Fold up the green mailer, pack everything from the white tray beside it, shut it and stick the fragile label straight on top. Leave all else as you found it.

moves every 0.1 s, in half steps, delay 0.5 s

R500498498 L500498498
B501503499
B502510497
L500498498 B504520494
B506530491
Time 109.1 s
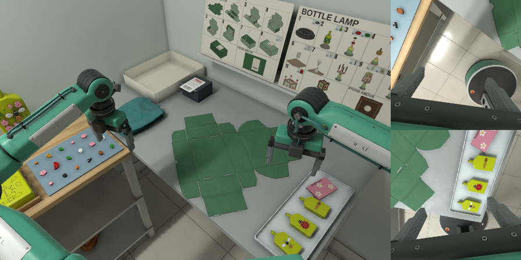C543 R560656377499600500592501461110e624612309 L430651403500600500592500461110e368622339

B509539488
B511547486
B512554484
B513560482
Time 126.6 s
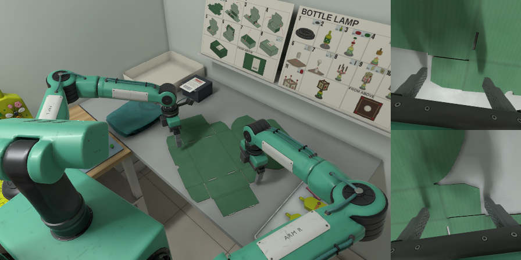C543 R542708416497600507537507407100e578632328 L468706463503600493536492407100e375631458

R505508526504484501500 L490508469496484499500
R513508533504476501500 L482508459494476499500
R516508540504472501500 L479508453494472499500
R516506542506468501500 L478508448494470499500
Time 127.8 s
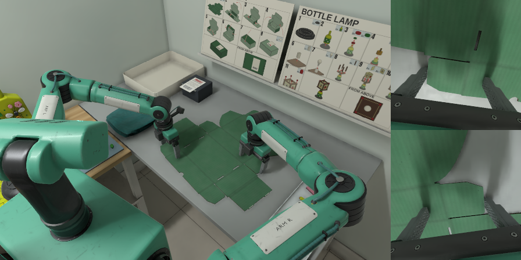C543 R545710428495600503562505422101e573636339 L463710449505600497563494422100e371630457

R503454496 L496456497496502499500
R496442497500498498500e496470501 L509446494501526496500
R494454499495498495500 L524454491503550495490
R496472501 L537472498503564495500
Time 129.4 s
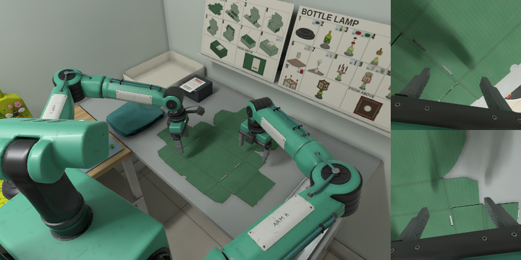C543 R546700432497600503571504429100e571631341 L480701450509599492476495403090e383630458

hold
L500498498
L500498498500500500500
hold
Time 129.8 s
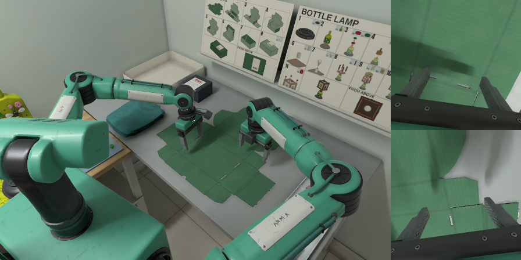C543 R546700432497600503571504429100e571631341 L489702453510599490436499423090e391634459

hold
R504512499500502500500 L504522503
R506528501500504500500 L509544506500502500500e520520500
R506544501 L507546506
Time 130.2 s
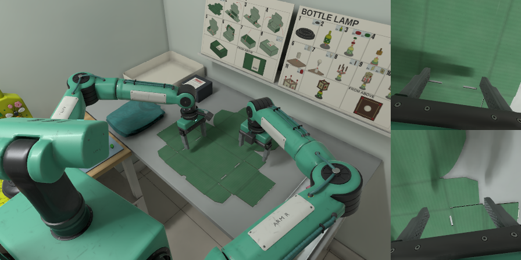C543 R546700432497600503571504429100e571631341 L491703454510599491430501429090e392634459

R502550500 L504528501
R498540498 L498520498
R496528499 L498526498
R495514505 L498528498
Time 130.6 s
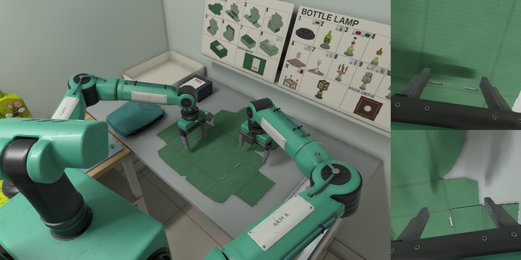C543 R546701432497600503570504429100e571631341 L491706455510599490429500429090e393635459

R492506511
R492498511e494498507
R492486509e498492502
R490466508e495482505
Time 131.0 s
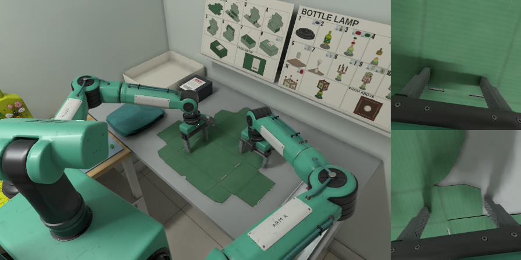C543 R547710432497600503569504428100e571636342 L492710455510599490429500430090e395638459

R485450513
R477444522504500503500
R469448530
R460456537507500507500
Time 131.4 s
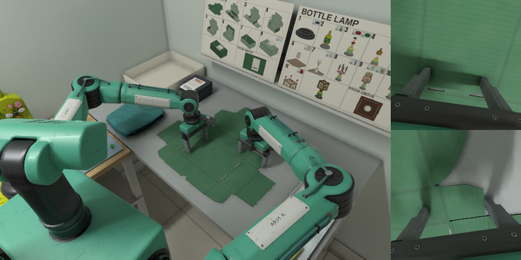C543 R546711433498600502569502428101e570637344 L492710455509599490429500430090e395638459

R454464544512500511500
R449480549515498515500
R449496551515498515500e486514520
R451518547512500513500e480516528
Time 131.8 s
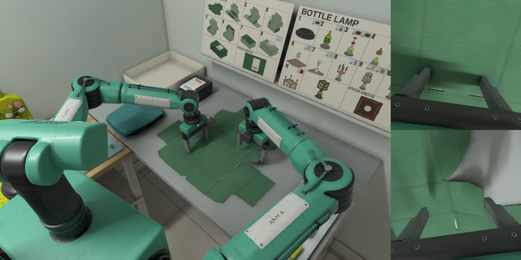C543 R544701435498600502569503428101e569632345 L492710455509599491429500430090e395638459

R457538542e477526532
R469558532503500505500
R482572519500500502500
R494554509500502500500
